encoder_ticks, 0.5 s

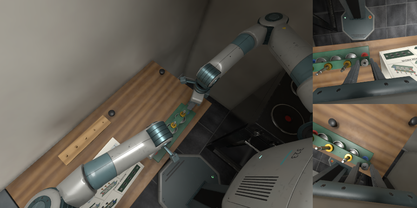R joints 76 46 -100 132 -111 82 -117, 423 -197 125, -1 0 -100, 43 -90 -1, 40. L joints 70 32 -95 133 -113 91 109, 390 102 125, 0 0 -100, -12 99 0, 40. Torso joints 893. Base. Camera 333 211 876, 26 -33 -91, -70 -72 6
2910,2576,912,3549,788,2979,712,40,2843,2409,969,3564,762,3081,3289,40,893,0,0,2048

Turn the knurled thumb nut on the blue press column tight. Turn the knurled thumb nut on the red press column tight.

2921,2574,898,3548,790,2970,573,0,2830,2410,980,3564,757,3091,3424,0,894,0,0,2048
